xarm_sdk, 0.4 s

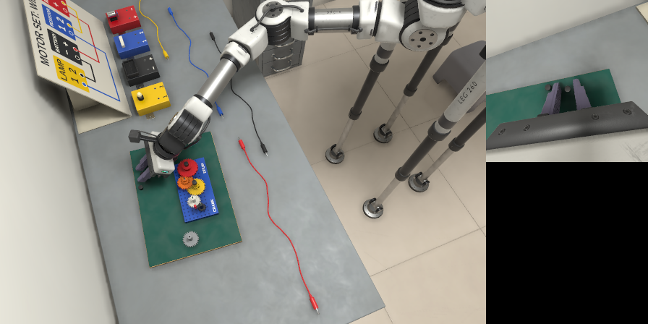R 999 -87 827, 65 -13 -75, -20 -98 0, 25. Base. Camera 938 431 1756, -19 -40 -89, -89 46 -2
arm.set_servo_cartesian([999.0, -86.7, 827.0, -180.0, -41.2, -11.4])
arm.set_gripper_position(191)
base.move(0.0, 0.0, 0.0)

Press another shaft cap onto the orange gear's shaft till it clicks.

arm.set_servo_cartesian([999.6, -86.3, 826.1, -180.0, -41.2, -11.4])
arm.set_gripper_position(0)
base.move(0.1, 0.0, 0.0)
